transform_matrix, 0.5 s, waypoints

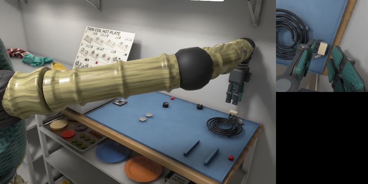R 888 -600 975, -1 1 -100, 100 0 -1, 35. Base. Camera -146 -884 1444, 71 58 -41, 63 -77 0
matrix: -0.001 1.000 -0.006 0.888 1.000 0.001 0.015 -0.600 0.015 -0.006 -1.000 0.975; gripper: 0.035
base: 0.000 0.000 0.000

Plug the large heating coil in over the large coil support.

matrix: -0.002 1.000 0.000 0.892 1.000 0.002 0.005 -0.608 0.005 0.000 -1.000 0.955
